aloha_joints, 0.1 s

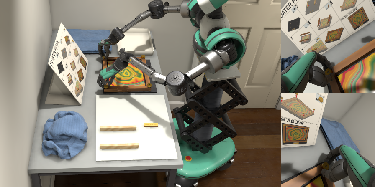R joints 79 37 -85 81 40 -87 100, 615 -240 48, 0 0 -100, 62 -79 -1, 20, tips 16 26 125, 24 60 125, 6 61 125, -10 43 56, -22 42 51. L joints 71 25 -75 83 35 -68 59, 616 50 48, 0 -1 -100, -100 3 0, 15, tips 19 -33 124, 24 -58 124, 7 -68 126, -10 -43 56, -22 -41 51. Torso joints 235. Base. Camera 716 1655 1300, -14 -76 -63, -99 13 7
[1.239, 0.443, -1.303, 1.447, 0.616, -1.190, 1.027, 0.16, 0.019, -0.033, 0.124, 0.024, -0.058, 0.124, 0.007, -0.068, 0.126, -0.010, -0.043, 0.056, -0.022, -0.041, 0.051, 1.384, 0.647, -1.475, 1.416, 0.696, -1.525, 1.739, 0.21, 0.016, 0.026, 0.125, 0.024, 0.060, 0.125, 0.006, 0.061, 0.125, -0.010, 0.043, 0.056, -0.022, 0.042, 0.051, 0.235, 0.000, 0.000, 0.000]

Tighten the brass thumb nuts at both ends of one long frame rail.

[1.236, 0.431, -1.301, 1.445, 0.584, -1.233, 1.088, 0.29, 0.017, -0.025, 0.124, 0.024, -0.067, 0.124, 0.007, -0.073, 0.125, -0.010, -0.042, 0.057, -0.021, -0.040, 0.053, 1.384, 0.650, -1.476, 1.417, 0.695, -1.526, 1.739, 0.23, 0.016, 0.025, 0.124, 0.024, 0.062, 0.125, 0.006, 0.064, 0.125, -0.010, 0.043, 0.056, -0.021, 0.042, 0.051, 0.235, 0.000, 0.000, 0.000]
